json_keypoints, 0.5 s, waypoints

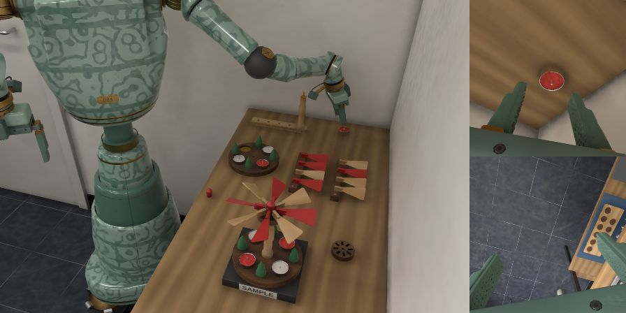R 469 -179 1100, 0 0 -100, 0 100 0, 110. L 116 769 881, 1 31 -95, -100 9 2, 50. Base. Camera 1282 119 1631, -79 18 -59, 22 97 0
{"right": {"points": [469.0, -179.1, 1219.9, 468.9, -244.0, 1099.9, 468.9, -114.0, 1099.9]}, "left": {"points": [115.3, 732.4, 995.5, 81.3, 772.4, 882.0, 150.9, 766.0, 880.5]}, "base": [0.0, 0.0, 0.000]}

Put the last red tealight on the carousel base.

{"right": {"points": [469.0, -179.3, 1219.8, 468.9, -244.3, 1099.8, 468.9, -114.3, 1099.8]}, "left": {"points": [106.6, 750.4, 956.9, 74.5, 796.3, 845.2, 144.3, 793.1, 845.6]}}
